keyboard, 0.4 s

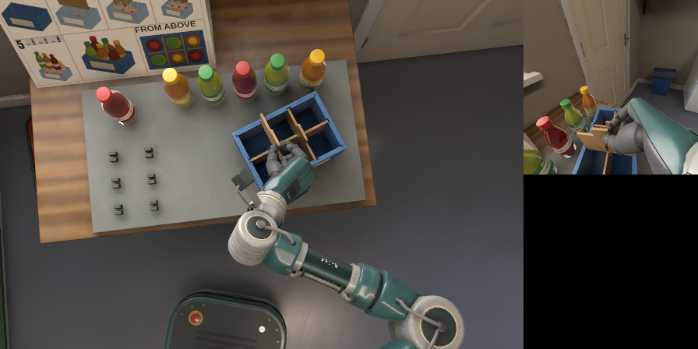R 29 968 156, -24 73 64, 93 -1 36, 0, tips 15 40 125, 16 56 126, 7 44 67, -9 41 59, -21 41 54. Base. Camera 1155, 0 99 11, 100 0 0

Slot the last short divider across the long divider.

> d3 f21 s2 i1 j1
